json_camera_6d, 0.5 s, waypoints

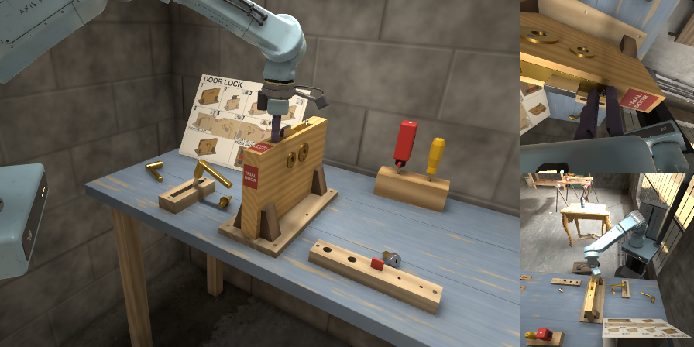R 33 -83 769, -5 90 43, 0 43 -90, 12. Base. Camera 486, 5 -91 -42
{"arm": {"position": [0.033, -0.083, 0.769], "rotation": [0.999, 0.050, 0.021, -0.003, 0.432, -0.902], "gripper": 0.012}, "base": [0.000, 0.000, 0.000]}

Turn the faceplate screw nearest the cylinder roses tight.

{"arm": {"position": [0.033, -0.090, 0.766], "rotation": [0.998, 0.034, 0.053, 0.033, 0.434, -0.901], "gripper": 0.015}, "base": [0.000, 0.000, 0.000]}
